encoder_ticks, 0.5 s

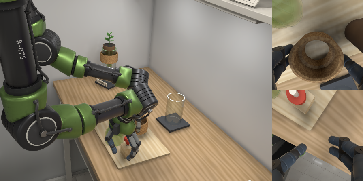R joints -16 -4 90 34 -101 69, 380 -79 99, 3 -4 -100, 64 -77 5, 42, tips 0 -30 146, 12 29 147, -12 29 147. L joints -22 13 63 -42 -74 -87, 529 116 62, 0 0 -100, 50 86 0, 85, tips 0 50 145, 12 -52 147, -12 -52 147. Torso joints 842. Camera 47 -803 778, 40 78 -48, 90 -43 5
1864,2002,3073,2434,901,2828,42,0,-30,146,12,29,147,-12,29,147,1798,2195,2762,1574,1210,1062,85,0,50,145,12,-52,147,-12,-52,147,842

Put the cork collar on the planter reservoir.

1771,2117,3034,2457,894,2941,42,0,-30,145,12,29,147,-12,29,147,1865,2233,2906,1688,1172,810,70,0,32,144,12,-37,147,-12,-36,147,842
